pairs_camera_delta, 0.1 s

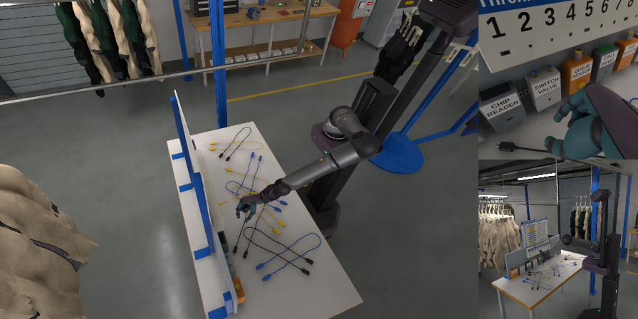R 16 267 1053, -31 92 24, -88 -37 30, 13, tips 15 28 125, 16 66 125, 6 45 71, -10 41 64, -22 39 57. Base. Camera 1087, 1 -65 -76

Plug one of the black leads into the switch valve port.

position x=+29 y=+60 z=-21 rotation rx=+0.2 ry=-4.7 rz=-5.5 grip=-1 thumb thumb_x=+0 thumb_y=+0 thumb_z=+0 index index_x=+0 index_y=+0 index_z=+0 middle middle_x=+0 middle_y=+0 middle_z=+2 ring ring_x=+0 ring_y=+0 ring_z=+2 little little_x=+1 little_y=+0 little_z=+2
